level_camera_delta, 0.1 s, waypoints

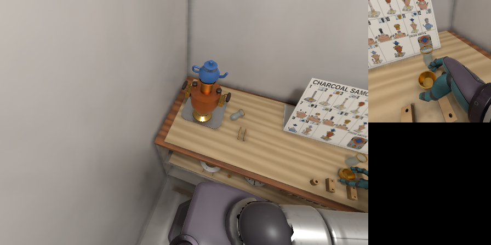R 775 815 197, -37 74 56, 83 0 55, 76, tips 15 1 125, 24 92 126, 6 92 125, -10 40 66, -21 39 60. Base. Camera 857, 0 86 51, 100 0 0

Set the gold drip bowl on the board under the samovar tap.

R500499500499498499496t500504500i500497500m500495500r500500500l500501500 B500500500
